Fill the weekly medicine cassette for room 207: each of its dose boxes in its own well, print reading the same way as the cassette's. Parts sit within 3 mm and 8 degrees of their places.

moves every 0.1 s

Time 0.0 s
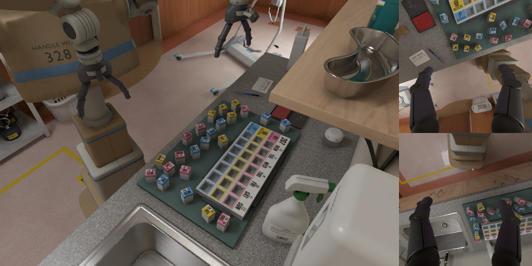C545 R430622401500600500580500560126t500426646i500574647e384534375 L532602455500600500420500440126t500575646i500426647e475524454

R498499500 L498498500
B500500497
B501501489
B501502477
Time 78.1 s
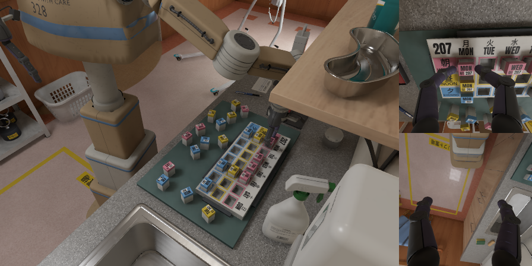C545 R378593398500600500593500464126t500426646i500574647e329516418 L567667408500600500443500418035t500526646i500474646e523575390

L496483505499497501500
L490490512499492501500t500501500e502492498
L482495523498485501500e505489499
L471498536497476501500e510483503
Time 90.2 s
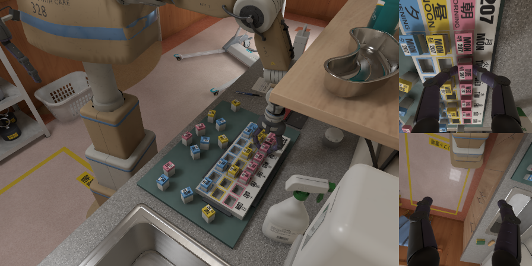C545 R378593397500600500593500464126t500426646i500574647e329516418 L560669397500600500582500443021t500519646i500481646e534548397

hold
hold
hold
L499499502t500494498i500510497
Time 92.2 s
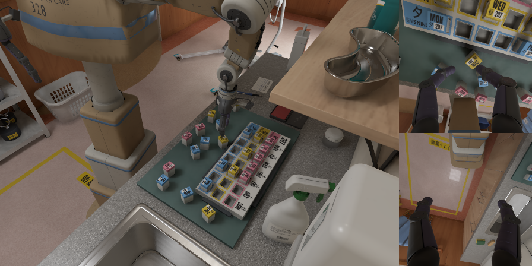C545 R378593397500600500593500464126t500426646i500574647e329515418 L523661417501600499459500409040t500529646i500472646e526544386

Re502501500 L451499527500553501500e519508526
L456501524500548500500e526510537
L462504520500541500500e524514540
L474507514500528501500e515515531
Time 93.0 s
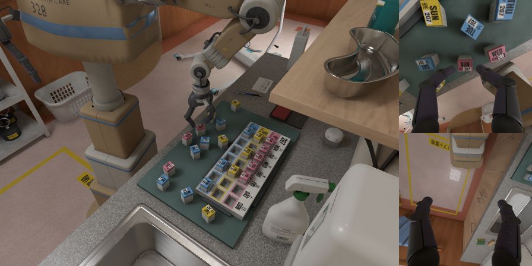C545 R378593397500600500593500464126t500426646i500574647e329516418 L503664427500600500409500458040t500529646i500472646e538553406

hold
hold
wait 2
L500499502
L500499503
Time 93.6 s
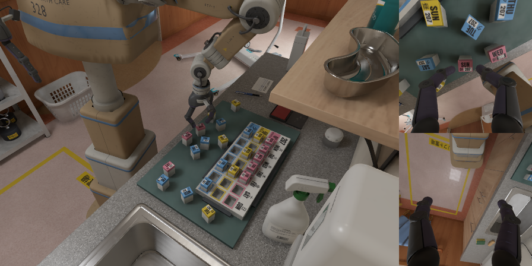C545 R378593398500600500593500464126t500426646i500574647e329516418 L504664427500600500409500459040t500529646i500472646e538553406

hold
hold
hold
L500508501500501500500t500495500i500504500
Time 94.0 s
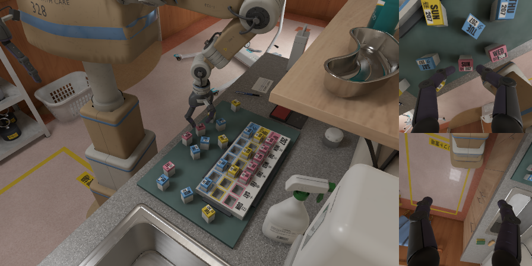C545 R378593398500600500593500464126t500426646i500574647e329516418 L504665427500600500409500459039t500529646i500472646e538553406

L500517501500502500500
L499516502500502500500t500495500i500504500
L499510502t500495500i500504500e501507506
Lt500495500i500504500e499504499
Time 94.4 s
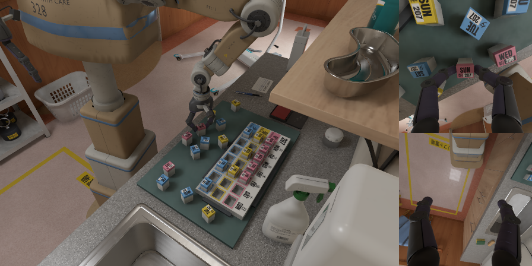C545 R378593398500600500593500464126t500426646i500574647e329516418 L504671427500600500408500461029t500523646i500476646e539557411

L499499500t500499500i500500501
L499492501t500498499i500505499
L500484500t500494498i500511497
L502470495500498500500t500492497i500514495
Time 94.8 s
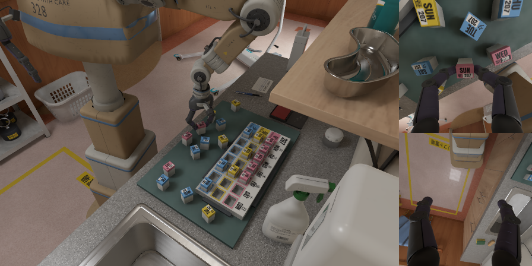C545 R378593398500600500593500464126t500426646i500574647e329516418 L504667427500600500408500460027t500522646i500478647e538555409

L504461485500496500500
L508467469500494500500t500491497i500513496e478455458
L512479455500491500500e475454462
L516490444500488500500
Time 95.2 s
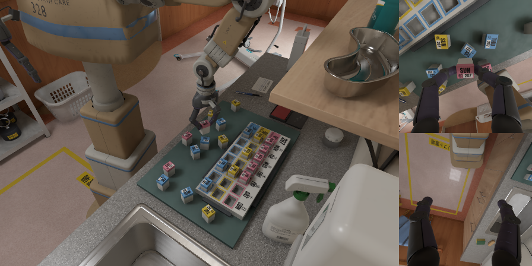C545 R378593397500600500593500464126t500426646i500574647e329516418 L508656412500600500413500451027t500522646i500478646e531538393

L518496441500487500500
L518498439500487500500
L517498440500488500500
L515498446500489499500
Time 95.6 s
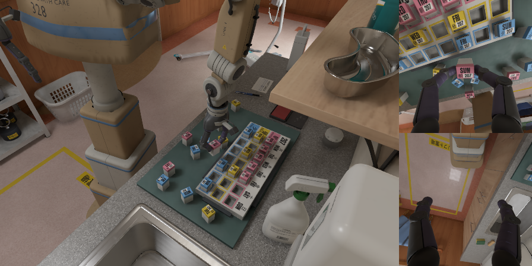C545 R378593397500600500593500464126t500426646i500574647e330516418 L515655386500600500423500436027t500522646i500478646e522529385

L515497451499489499500e470497472
L515498450499489499500e453504459
L514499445500489500500e452512461
L514503444500489500500e462523471
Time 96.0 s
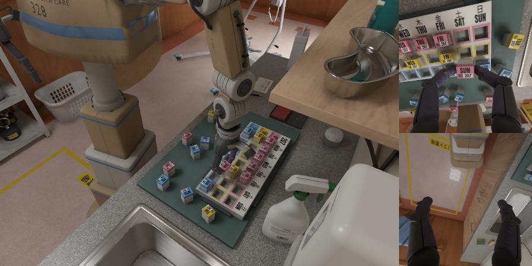C545 R378593397500600500593500464126t500426646i500574647e329516418 L521656363500600500434501425027t500522646i500478646e507530372

L515510449499489500500e471534478
L512515462499492500500e480538485
L507515478499495500500e489534492
L503510491e494522496
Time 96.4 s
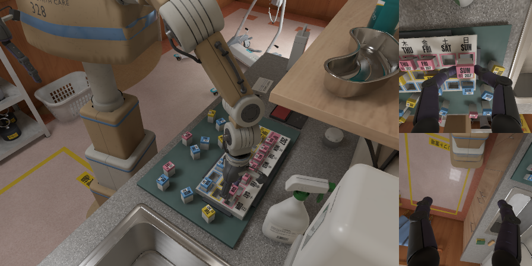C545 R378593397500600500593500464126t500426646i500574647e330515418 L525662349500600501442501419027t500522646i500478646e497544365

L501504498e498511498
L500499500499499500500e500505499
hold
hold
hold
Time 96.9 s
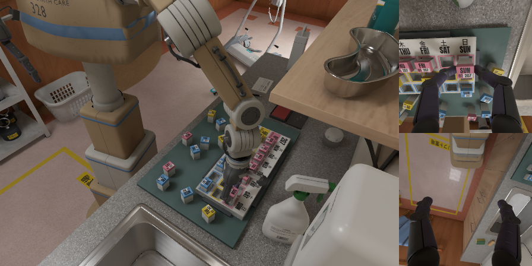C545 R378593398500600500593500464126t500426646i500574647e329516418 L525663349500600500443500418027t500522646i500478646e496546364

L499502502
L499506502e498512499
L499508502e497515499
L499508502e497516499
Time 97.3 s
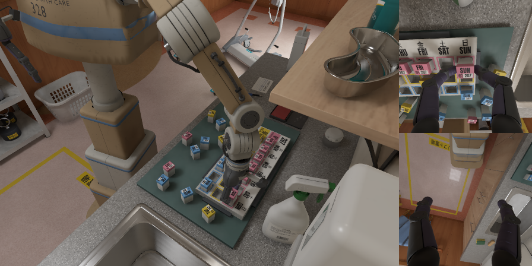C545 R378593397500600500593500464126t500426646i500574647e329516418 L525666349500600500443500418027t500522646i500478646e495550364

L499510502e498517500
L499512502e498518501
L499507502e499512501
Le500507500
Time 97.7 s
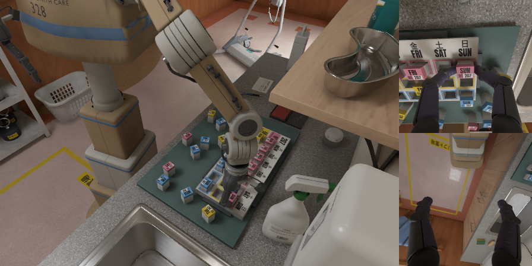C545 R378593397500600500593500464126t500426646i500574647e329515418 L525670349500600500443500418026t500522646i500478646e494555364

hold
hold
L500499502t500493498i500510497
Lt500498499i500503499
L500498503t500501500i500499500e497504500
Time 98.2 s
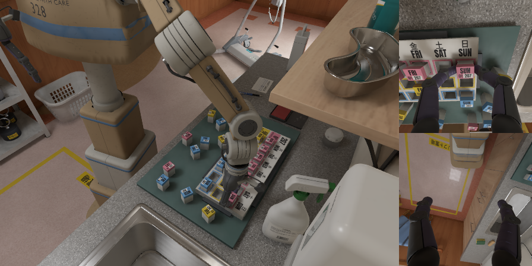C545 R378593398500600500593500464126t500426646i500574647e330516418 L525670349500600500443500418028t500523646i500478646e494556364

L501496503t500503500i500497500e495506499
L500490503t500503500i500496500e492500498
L499484502i500497500e492494497
L495477499499501501500t500501500e487491496
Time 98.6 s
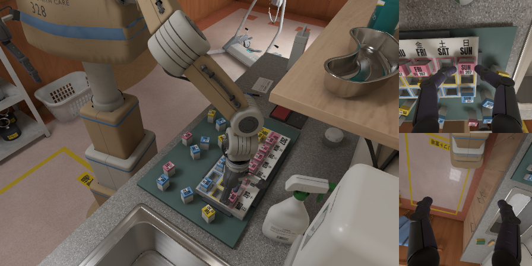C545 R378593397500600500593500464126t500426646i500574647e329515418 L526666349500600500443500418035t500526646i500474646e491555363

L490475495498504501500t500501500e486491494
L479483488496510503500i500499500e485492496
L469492481494516505500e486498497
L465498479494518506500e485508497
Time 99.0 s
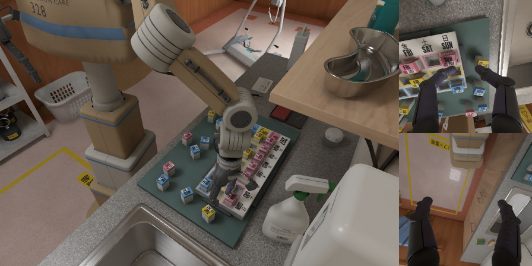C545 R378592397500600500593500464126t500426646i500574647e329515418 L516661343494600494430492429036t500527646i500474646e484552361

L469499481495516505500e487509498
L479499488497510504500e493506500
L490498496498505502500
L497500501
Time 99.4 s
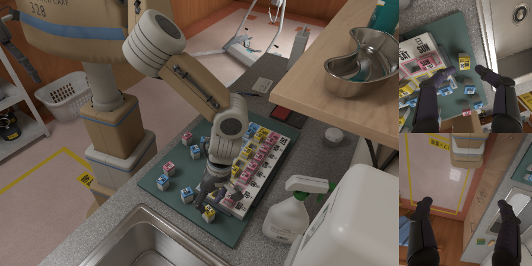C545 R378593397500600500593500464126t500426646i500574647e330515418 L509661338489599491422486439036t500527646i500473646e480554361

L499502501
L499505501
L499506502
Le499508501
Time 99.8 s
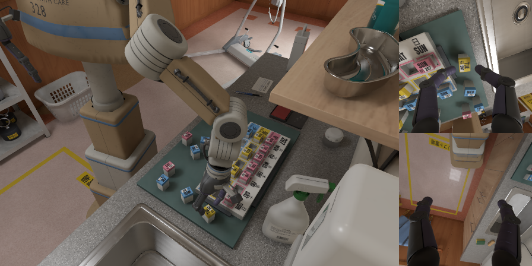C545 R378593397500600500593500464126t500426646i500574647e330515418 L508664338489599491422486439036t500527646i500473646e480556361

hold
L499498501
hold
hold
L500509502t500496500i500504500e503514502
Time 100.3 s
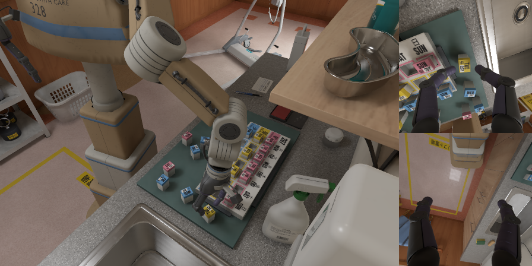C545 R378593397500600500593500464126t500426646i500574647e329515418 L508664338489599491422486439036t500527646i500473646e480557361

L499518502e502524504
L499518502t500496500i500504500e502523505
L499511502t500496500i500504500e502515504
L499504502t500496500i500504500e502508502
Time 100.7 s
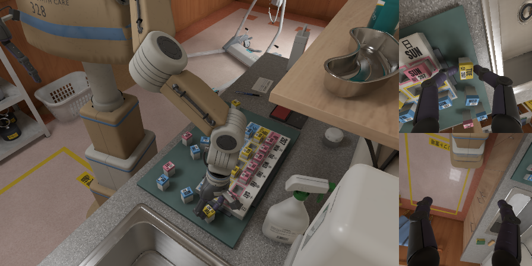C545 R378593397500600500593500464126t500426646i500574647e330515418 L509671338489599491422486439027t500522646i500478646e480565362

L499499502t500496500i500504500e500504501
L499491503500499500500t500496500i500499500e497500499
L500483507500497500500t500498499i500504499e492497498
L503470518500489500500t500495498i500510497e487486495
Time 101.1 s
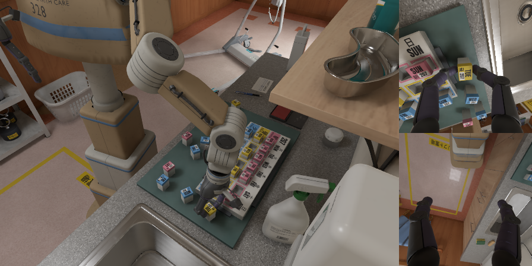C545 R378593397500600500593500464126t500426646i500574647e329516418 L509668339489599491423486437024t500519646i500478647e478565362

L507460532500480500500t500493497i500515495e486476494
L514465546500469500500
L522478555500461500500t500492498
L530490557500457501500
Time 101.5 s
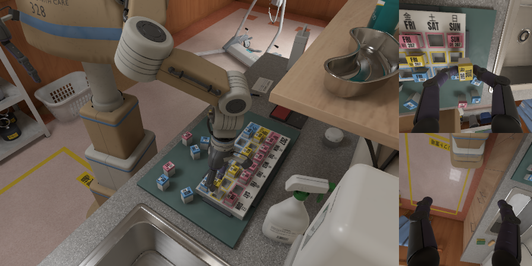C545 R378593398500600500593500464126t500426646i500574647e330515418 L515656355494599487454486412021t500519646i500481646e476556360

L535496556501457501500t500492497
L538499554501456500500
L538499554501456500500
L536498554500456500500
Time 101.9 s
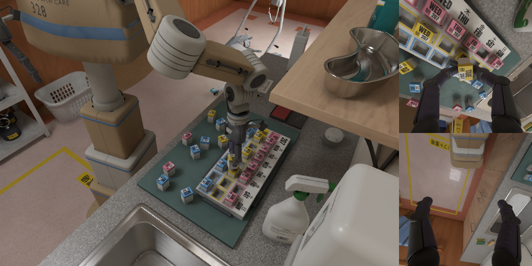C545 R378593397500600500593500464126t500426646i500574647e330516418 L531656377502599486515486402021t500518645i500481646e492557364

L536498553500456500500
L536498551501458500500
L534498547501461500500
L526498537500470500500
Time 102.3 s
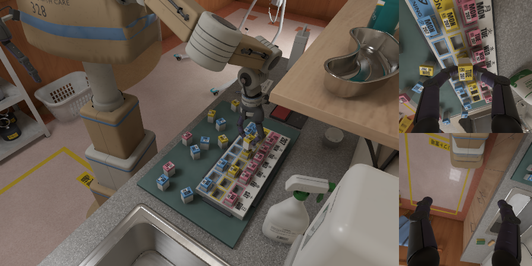C545 R378593398500600500593500464126t500426646i500574647e329516418 L546655398509599490569486428021t500518645i500481646e509558372

L517500525500480499500
L508507513500489499500
L502514505
L500516502
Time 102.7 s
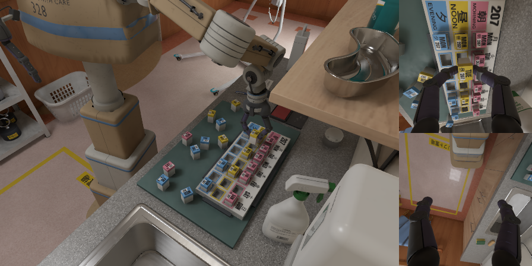C545 R378593397500600500593500464126t500426646i500574647e329516418 L551659404512599491581485443021t500518645i500481646e515559376

L499513501
L499507502
hold
hold
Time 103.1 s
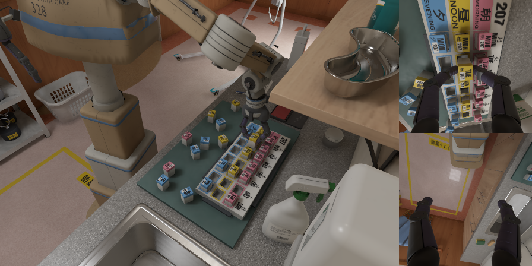C545 R378593398500600500593500464126t500426646i500574647e329516418 L551663404512599492581486443021t500518645i500481646e516561377

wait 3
L499498501
hold
hold
L499498501
hold
L499499501
L499503502
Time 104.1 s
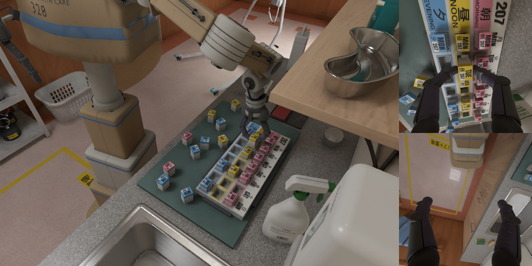C545 R378593398500600500593500464126t500426646i500574647e329516418 L551663404512599492581486443021t500518645i500481646e515561377

L499507502
L500508502
L500508502
L499510502
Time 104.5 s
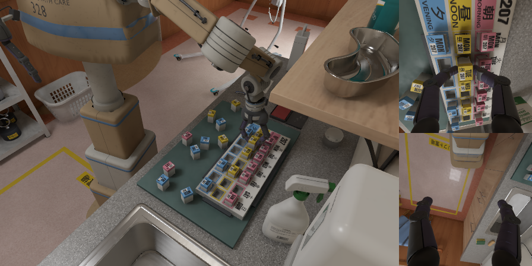C545 R378593398500600500593500464126t500426646i500574647e329516418 L551667404512599492581486443021t500518645i500481646e516563378

L499512501
L499508501
hold
hold
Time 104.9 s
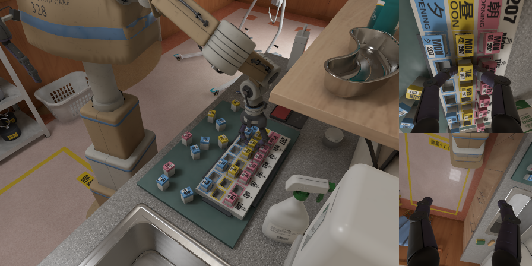C545 R378593397500600500593500464126t500426646i500574647e329516418 L551670404512599492581485443021t500518645i500481646e516565379

Lt500494498i500510497
Lt500498499i500503499
L498498502t500501500i500499500
L498497502t500503500i500497500
L498491503t500505500i500495500
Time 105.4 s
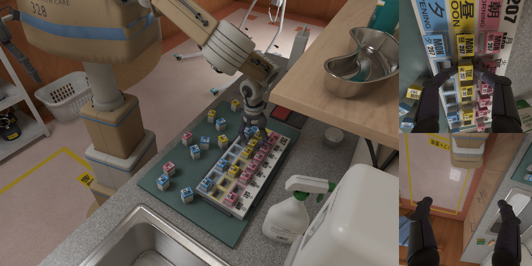C545 R378593397500600500593500464126t500426646i500574647e329516418 L550670404512599492581485443025t500521646i500479646e516565379

L497484503t500507500i500493500
L497481502i500495500
L496482502501501501500
L488488504501507502500
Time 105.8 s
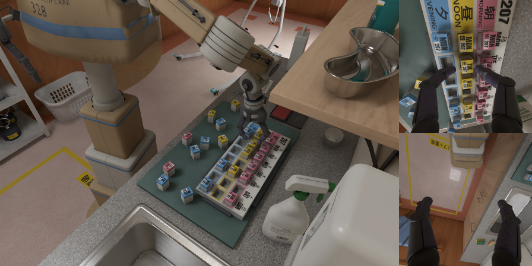C545 R378593398500600500593500464126t500426646i500574647e329516418 L549664405512599492581486442037t500527646i500473646e515561377

L476494506502514503500
L462498510504523504500
L452499512506528505500
L454500511506526505500
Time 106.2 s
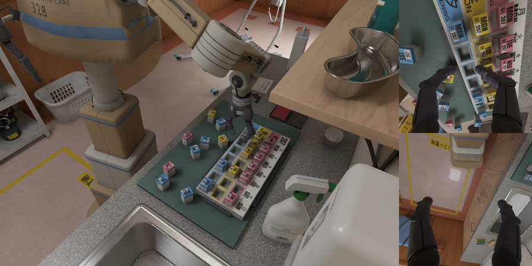C545 R378593398500600500593500464126t500426646i500574647e329516418 L535663408505600496561494421038t500527646i500473646e509563373

L461501509505522504500
L476502507503514503500
L490503504501506501500
L497502503500502501500
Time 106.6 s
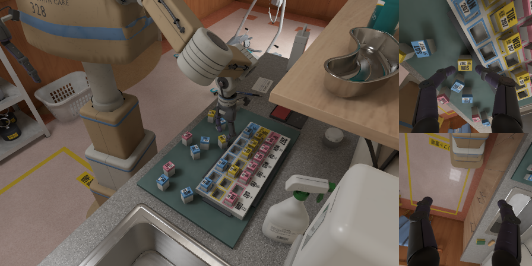C545 R378593397500600500593500464126t500426646i500574647e330516418 L524664411501600500543500410038t500527646i500473646e504566371

L499500502
hold
hold
L499508501t500496500i500504500
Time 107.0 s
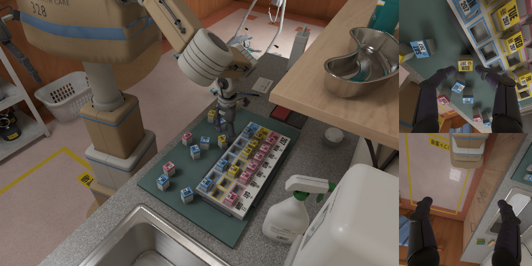C545 R378593398500600500593500464126t500426646i500574647e329516418 L524664411500600500542500409038t500527646i500473646e504566371

L500517501
L500516502t500496500i500504500
L500510502t500496500i500504500
Lt500496500i500504500
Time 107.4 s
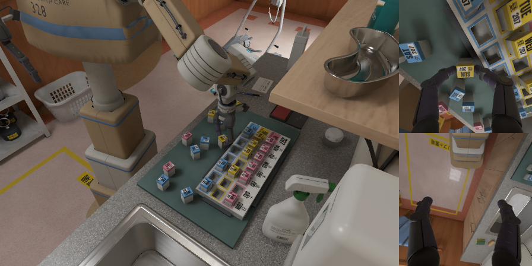C545 R378593397500600500593500464126t500426646i500574647e329516418 L524671411500600500542500409030t500523646i500477646e503571372

L499499501500499500500t500499500i500502500e495503498
L499492499500497500500t500497499i500507498e491501495
L498484495500493500500t500493497i500512496
L497470484500482500500t500492497i500513496
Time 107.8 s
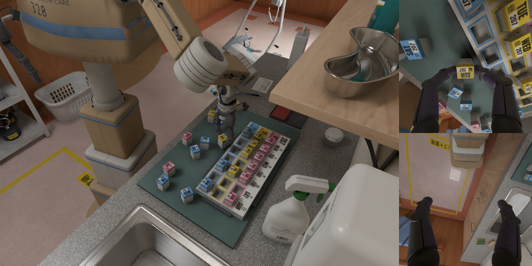C545 R378593398500600500593500464126t500426646i500574647e329516418 L524668409500600500546500411027t500522646i500478646e501570371

L496461475500471500500t500491497
L494467466500462500500
L493478460500456500500
L494490459500454500500i500513496
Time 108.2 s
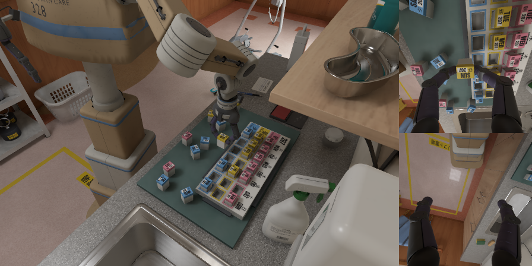C545 R378593397500600500593500464126t500426646i500574647e329516418 L522656396500600500583500445027t500522645i500478646e493555364

L494496458500453499500
L494499458500452499500
L494498458500452500500
L494498458499452500500
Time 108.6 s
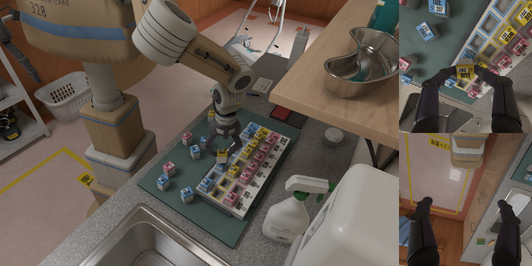C545 R378593397500600500593500464126t500426646i500574647e330516418 L520655378500600501600500509027t500522645i500478646e484548361

L493498459500453499500
L493498460500454499500
L494500462499457500500
L496508471499467500500
